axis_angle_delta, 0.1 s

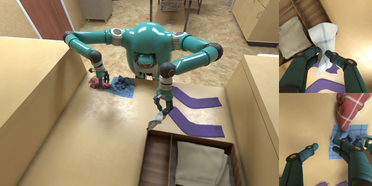R 384 -245 141, -1 1 -100, -100 -1 1, 37, tips 0 -27 145, 12 26 147, -12 26 146. L 587 178 222, 30 1 -96, -51 -85 -17, 1, tips 0 7 143, 12 -12 146, -12 -11 146. Base. Camera 1015 179 878, -62 -17 -77, -21 98 -5

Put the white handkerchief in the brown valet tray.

right position: 0.0 0.0 0.0; gripper: 3.6; thumb: 0.0 -0.1 0.0; index: 0.0 0.0 0.0; middle: 0.0 0.0 0.0
left position: 0.7 4.0 0.2; rotation: 0.31 -0.16 -0.94 6.9; gripper: 0.0; thumb: 0.0 -1.5 -0.8; index: 0.0 1.6 -0.7; middle: 0.0 1.5 -0.7
base: 0.0 0.0 0.0
